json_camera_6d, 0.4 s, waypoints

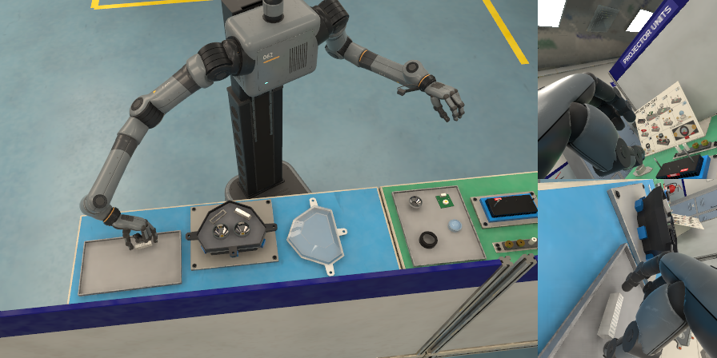R -436 223 1593, 18 88 45, 98 -22 4, 44, tips 17 5 123, 27 88 125, 6 44 74, -13 40 66. L 638 -217 1606, 46 88 14, -34 3 94, 31, tips 17 -23 123, 26 -71 125, 6 -70 124, -13 -40 67. Base. Camera 2322, -2 -57 -82
{"right": {"position": [-0.436, 0.223, 1.593], "rotation": [-0.129, -0.430, 0.894, 0.976, -0.215, 0.038], "gripper": 0.044, "thumb": [0.017, 0.005, 0.123], "index": [0.027, 0.088, 0.125], "middle": [0.006, 0.044, 0.074], "ring": [-0.013, 0.040, 0.066]}, "left": {"position": [0.638, -0.217, 1.606], "rotation": [-0.822, 0.479, -0.308, -0.336, 0.030, 0.942], "gripper": 0.031, "thumb": [0.017, -0.023, 0.123], "index": [0.026, -0.071, 0.125], "middle": [0.006, -0.070, 0.124], "ring": [-0.013, -0.040, 0.067]}, "base": [0.000, 0.000, 0.000]}

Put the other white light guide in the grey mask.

{"right": {"position": [-0.436, 0.228, 1.600], "rotation": [-0.129, -0.430, 0.894, 0.976, -0.214, 0.038], "gripper": 0.045, "thumb": [0.017, 0.004, 0.123], "index": [0.027, 0.087, 0.125], "middle": [0.006, 0.044, 0.074], "ring": [-0.013, 0.041, 0.066]}, "left": {"position": [0.638, -0.217, 1.607], "rotation": [-0.822, 0.479, -0.308, -0.336, 0.030, 0.942], "gripper": 0.031, "thumb": [0.017, -0.023, 0.123], "index": [0.025, -0.070, 0.124], "middle": [0.006, -0.070, 0.124], "ring": [-0.013, -0.040, 0.066]}, "base": [0.000, 0.000, 0.000]}
